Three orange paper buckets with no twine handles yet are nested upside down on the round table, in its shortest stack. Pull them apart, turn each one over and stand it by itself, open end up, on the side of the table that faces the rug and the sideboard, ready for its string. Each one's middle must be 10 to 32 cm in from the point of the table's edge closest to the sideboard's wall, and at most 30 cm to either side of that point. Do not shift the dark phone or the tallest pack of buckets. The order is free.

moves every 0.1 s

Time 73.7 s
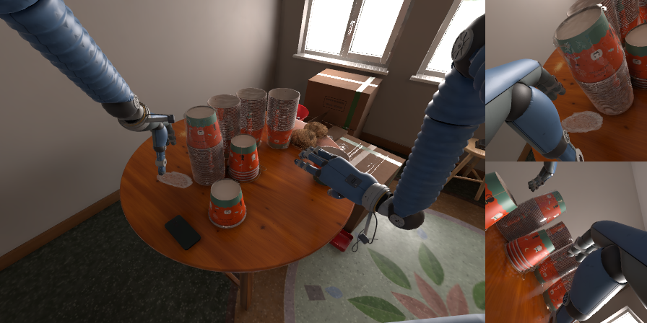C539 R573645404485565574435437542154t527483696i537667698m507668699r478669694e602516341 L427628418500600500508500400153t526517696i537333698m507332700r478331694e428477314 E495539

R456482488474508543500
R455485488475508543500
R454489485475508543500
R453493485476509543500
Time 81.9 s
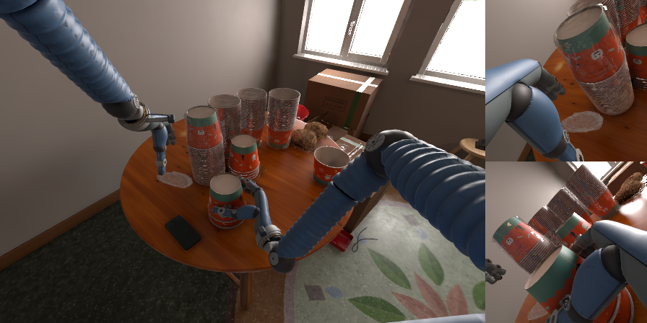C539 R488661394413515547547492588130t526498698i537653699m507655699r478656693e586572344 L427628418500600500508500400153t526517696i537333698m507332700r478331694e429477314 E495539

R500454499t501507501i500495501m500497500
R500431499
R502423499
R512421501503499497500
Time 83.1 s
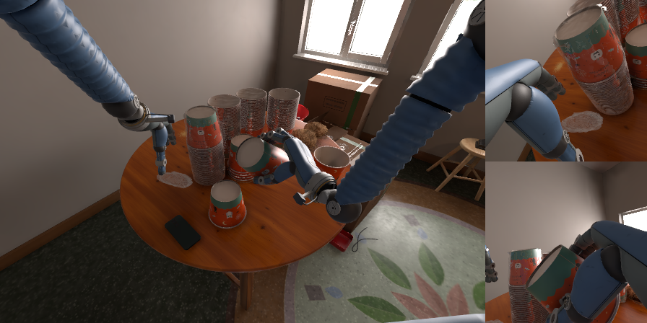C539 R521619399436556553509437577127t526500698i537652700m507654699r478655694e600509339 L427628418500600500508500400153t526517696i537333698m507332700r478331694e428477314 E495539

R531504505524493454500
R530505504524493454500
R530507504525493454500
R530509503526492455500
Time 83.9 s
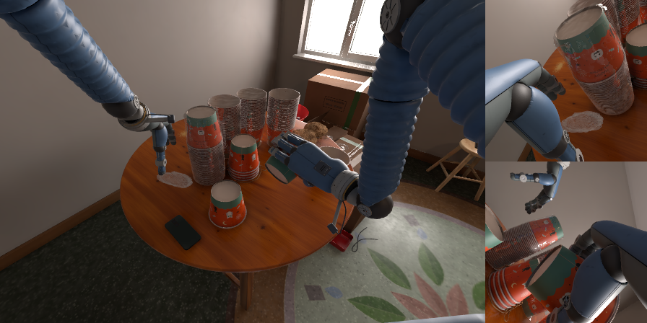C539 R547628404487552584422442524125t527501698i537651700m507653699r478656694e567504340 L427628418500600500508500400153t526517696i537333698m507332700r478331694e429477314 E495539

R548528504533491461500e488562518
R550534504535491464500e522569519
R551540505536492466500e551572517
R551549504537494469500e571579511
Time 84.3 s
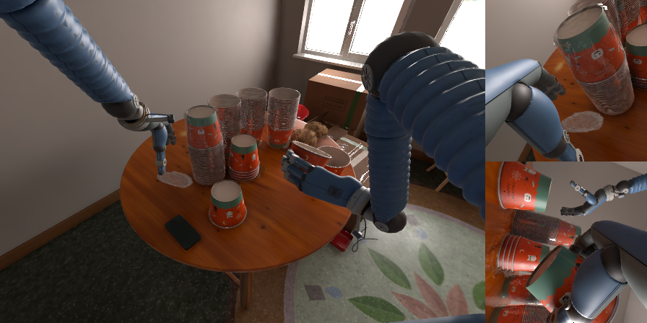C539 R564638407491516598403477495125t527501698i537651700m507653699r478656694e570527346 L427628418500600500508500400153t526517696i537333698m507332700r478331694e429477313 E495539

R548558504536495471500i499496500m500498500r500501500e578586502 Le499507506
R535568502528497477500e578584492
R520570500518499484500t500504500e571575484
R507561499507501491500t500505500e558557481
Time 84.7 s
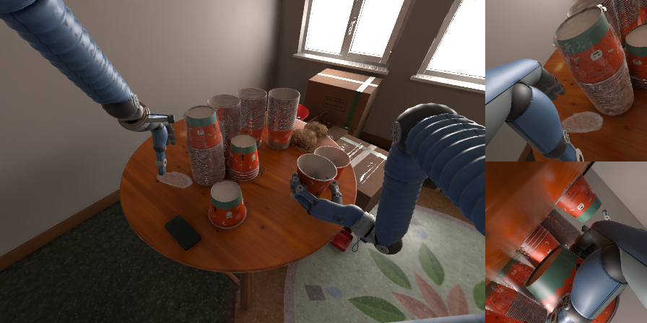C539 R575657408487485598401504488124t527501698i536650700m507652699r478656694e596557345 L427628418500600500508500400153t526517696i537333698m507332700r478331694e428477313 E495539

R501547498501501495500i500497501e537541484 L498499498
R498529499i500496501m500498501
R497516499
R498507500t500501500i500499500m500499500
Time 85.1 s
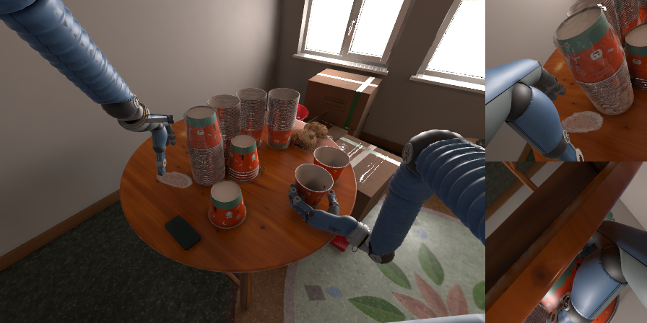C539 R575671408488483598401508489123t527502698i536650700m507652700r478656694e606569340 L427628418500600500508500400153t526517696i537333698m507332700r478331694e428477314 E495539

Rt500499500i500501499m500501499
Rt500498500i500503499m500503499r500502500
Rt500496500i500504500m500504500r500504500 L500498499
Rt500496500i500505500m500505500r500505500
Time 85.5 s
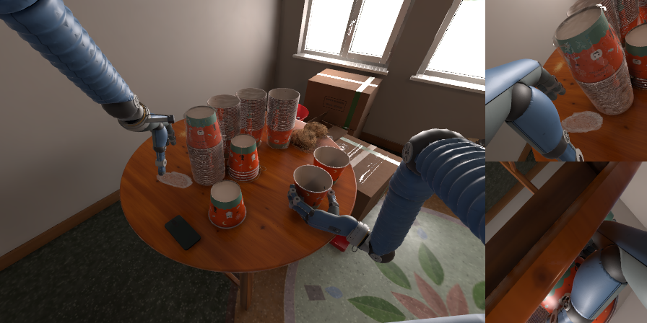C539 R575672408488485598401508489130t526498698i537654699m507655699r478659694e606569340 L427628418500600500508500400153t526517696i537333698m507332700r478331694e428477314 E495539

Rt500488500i500510500m500510500r500509500
Rt500486499i500507501m500512500r500508500
Rt500488498
Ri500505499r500502499
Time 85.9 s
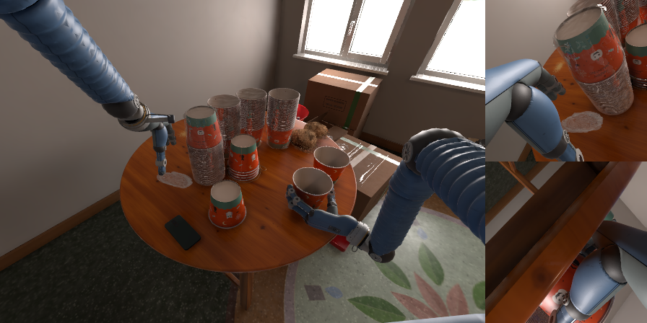C539 R575672408488485598401508489154t526483697i537663700m507667699r478668694e606569341 L427628418500600500508500400153t526517696i537333698m507332700r478331694e428477314 E495539

hold
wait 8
R499498498
hold
hold
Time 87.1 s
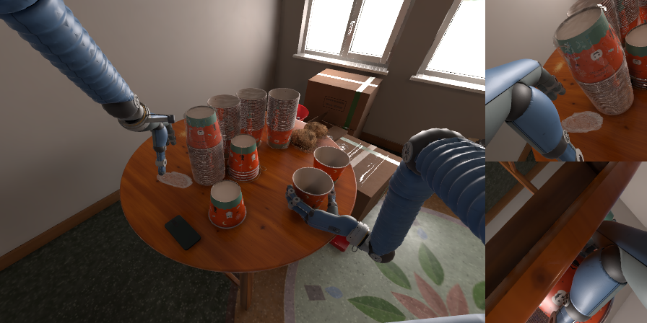C539 R575672408488485598401508489154t527482696i537667698m507668699r478668693e606569341 L427628418500600500508500400153t526517696i537333698m507332700r478331694e428477314 E495539

R499497499
hold
hold
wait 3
R502497481e509501497
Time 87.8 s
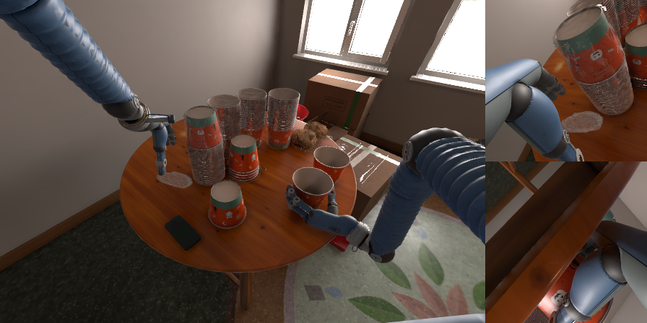C539 R575671408488485598401508489154t527482696i537667698m507668699r478668693e606569341 L427628418500600500508500400153t526517696i537333698m507332700r478331694e428477314 E495539

R504494462499500500500e524497493
R504486443495500502500e543482488
R499474437489500505500e541466490
R492461442480499510500e530445495
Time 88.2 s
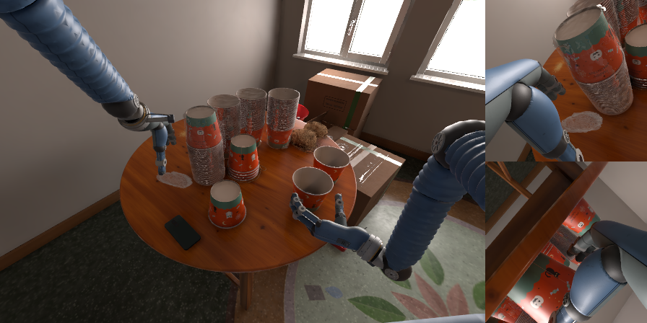C539 R576667389490493599401504490154t527482696i537667698m507668699r478668693e617562338 L427627418500600500508500400153t526517696i537333698m507332700r478331694e428477314 E495539

R485453451473499514500e517429499
R479452466467499520500
R475456480465501526500
R472462491465503531500 L499499499
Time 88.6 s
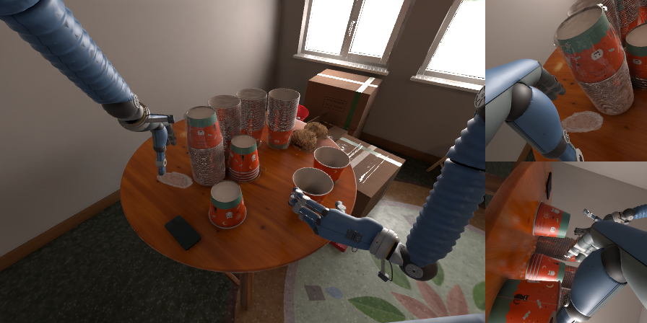C539 R570655378488531594403477495154t526482696i537667698m507668699r478669693e622536337 L427628418500600500508500400153t526517696i537333698m507332700r478331694e428478314 E495539

R471467499466506533500
R470470502466507534500
R469473504467508535500
R469476505468510535500
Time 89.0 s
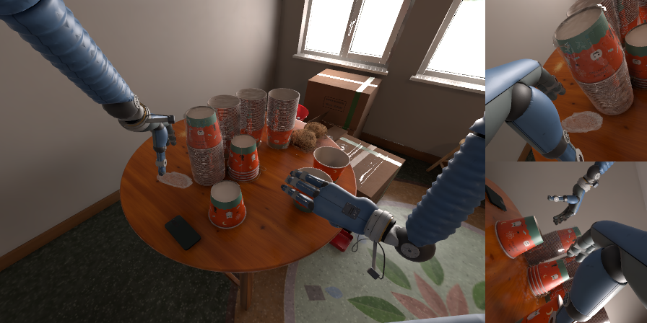C539 R559647378478561576421443522154t526482696i537667698m507668699r478669693e626521332 L427628418500600500508500400153t526517696i537333698m507332700r478331694e428478314 E495539

R469479505470511536500
R469482505470511536500 L499498499
R469485505471512537500
R468488505472512537500
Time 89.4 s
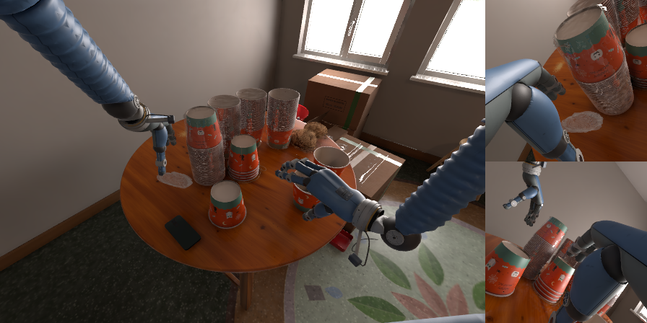C539 R547642379458572555456431557154t526482696i537667698m507668699r478669693e631518328 L427628418500600500508500400153t526517696i537333698m507332700r478331694e428478314 E495539

R468492504473513538500
R467499503475513539500
R466506503476513540500
R465517502477513540500e489561515
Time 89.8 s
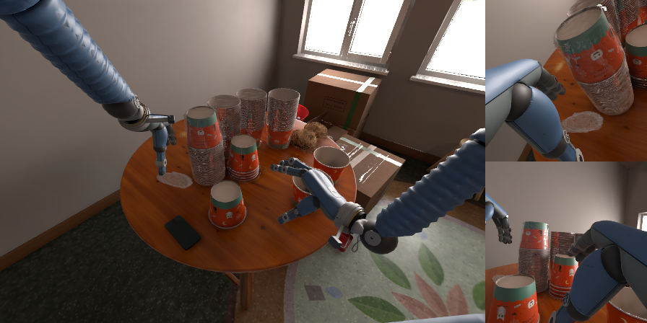C539 R534642380433562541498443582154t526482696i537667698m507668699r478669693e636529328 L427628418500600500508500400153t526517696i537333698m507332700r478331694e428477314 E495539

R463528501479514541500e460563530
R461539500480514541500e433568538
R458547499482514542500e416576537
R459548498485512538500e432581521
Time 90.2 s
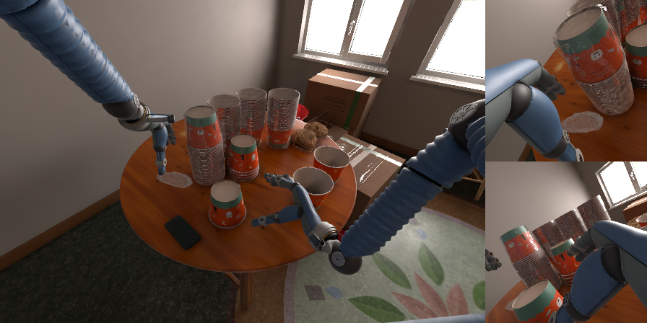C539 R520653381415533542534474590154t526482696i537667698m507668699r478669693e619551338 L427628418500600500508500400153t526517696i537333698m507332700r478331694e428477314 E495539

R464544496489511532500 L499499498
R476531496493508521500
R489516496496505510500
hold
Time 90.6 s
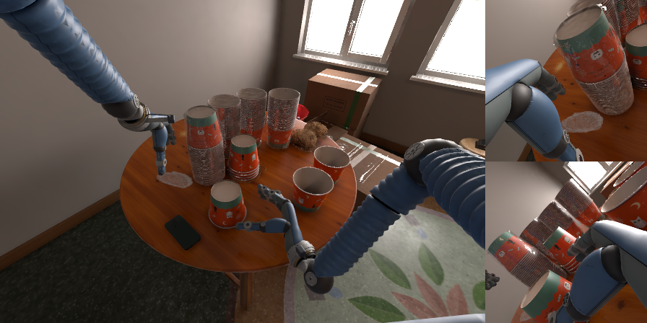C539 R512662381413514547546491588154t526482696i537667698m507668699r478669693e607574339 L427628418500600500508500400153t526517696i537333698m507332700r478331694e429477313 E495539

R499500499
hold
hold
hold
hold
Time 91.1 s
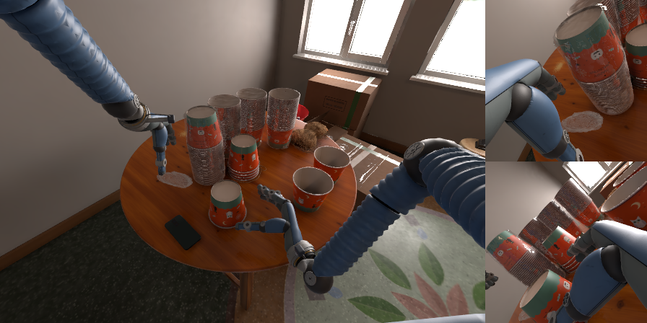C539 R512663381413515547547492588154t526482696i537667698m507668699r478669693e607574339 L427628418500600500508500400153t526517696i537333698m507332700r478331694e428477314 E495539

hold
R500499499
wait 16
R483501507
R465504516
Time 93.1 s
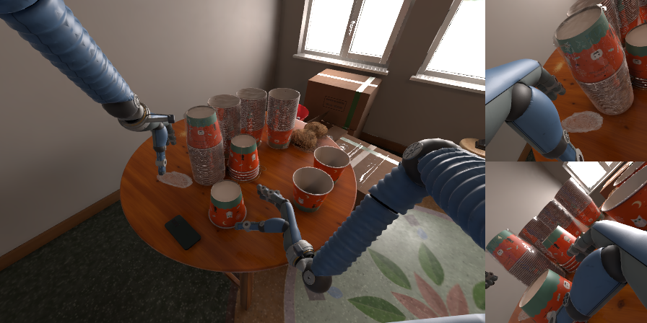C539 R511663381413515547547492588154t526482696i537667698m507668699r478669693e607574339 L427628418500600500508500400153t526517696i537333698m507332700r478331694e428477314 E495539

R448509524
R445514527t500504501i500496501m500496500r500496500
R451518524
R462518519
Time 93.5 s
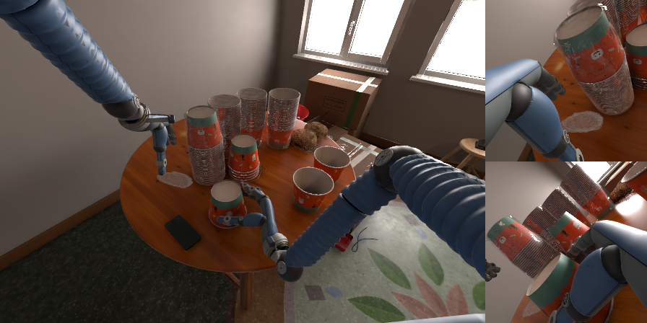C539 R492669391413514547546491588152t526486697i537663699m507664699r478665693e593580340 L427628418500600500508500400153t526517696i537333698m507332700r478331694e429477314 E495539

R477513510t500508501i500495500m500496500r500496500
Rt500508501i500494500m500495500r500494500
R498501500t500507500i500495500m500494500r500494500
Rt500505500i500494500m500494500r500494500
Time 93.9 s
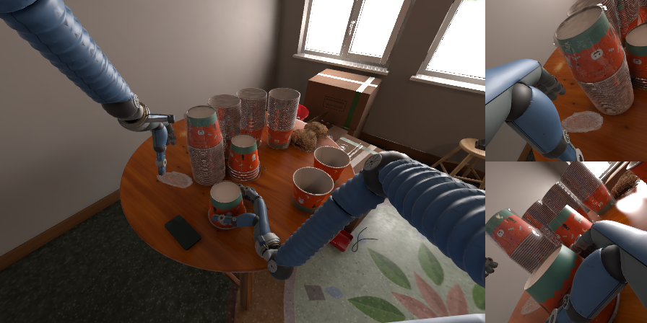C539 R488672393413515547546491588137t527495698i537657700m507658699r478659693e588584340 L427628418500600500508500400153t526517696i537333698m507332700r478331694e429477314 E495539

Rt500504500i500494500m500494500r500494500
Rt500501500i500499500m500494500r500499500
Rt500505501i500499501m500500501r500499501
Rt499509502i500498501r500498501
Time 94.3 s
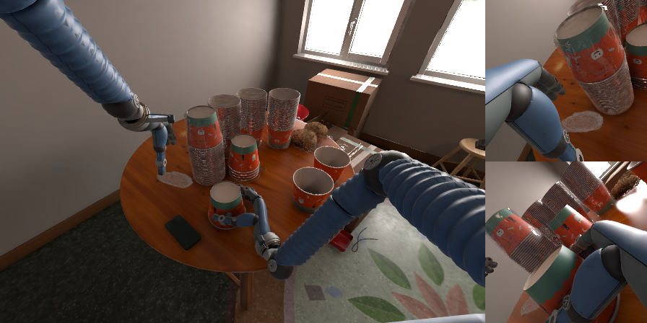C539 R488672393413515547546491588135t527494698i537654700m507655699r478657693e588583340 L427628418500600500508500400153t526517696i537333698m507332700r478331694e429477314 E495539

Rr500498500
Rt499506501m500498500r500499500
R500497499
R500492499r500498500
R500486499t500505500i500497500
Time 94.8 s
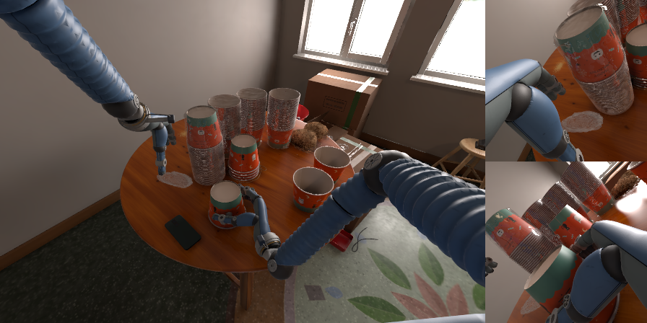C539 R488671393413515547547492588132t526497698i537654700m507656700r478657693e588583340 L427628418500600500508500400153t526517696i537333698m507332700r478331694e429477314 E495539

R500477499
R500473499
R500478499
R500487499
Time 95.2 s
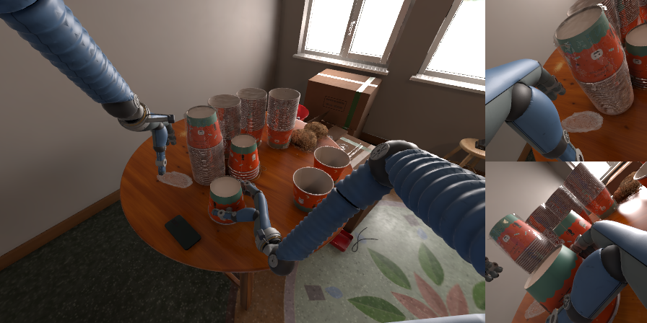C539 R488664393414516548547492588131t527498698i537653700m507656700r478656693e590577342 L427628418500600500508500400153t526517696i537333698m507332700r478331694e429477314 E495539

Rt500505501i500496501m500498500r500498501
hold
R500499499
R501496498501499500500
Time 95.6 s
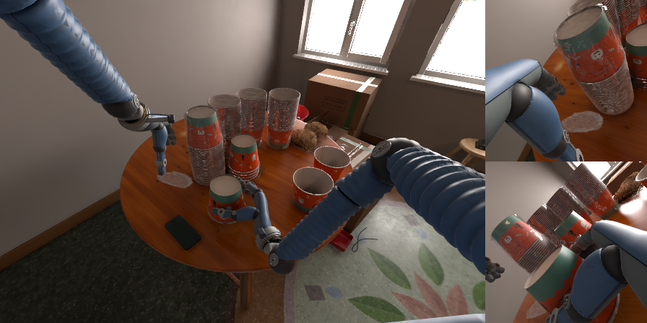C539 R488663393413516547547492588130t527498698i536653700m507655700r478655694e590576342 L427628418500600500508500400153t526517696i537333698m507332700r478331694e429477314 E495539

R506478496505499493500r500500499
R513460493509499485500
R521452490514498472500
R525457487518496462500r500498501
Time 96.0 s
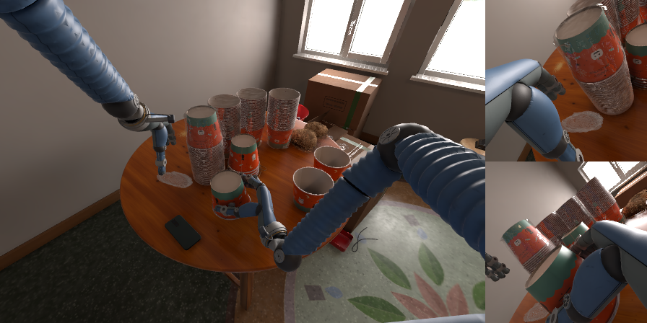C539 R491655392415522548545481587129t526499698i536652700m507655700r478655693e593565344 L427628418500600500508500400153t526517696i537333698m507332700r478331694e429477313 E495539

R527466486520494457500
R526473486521494455500
R524479486522493455500r500500499
R523482486522493455500r500501500
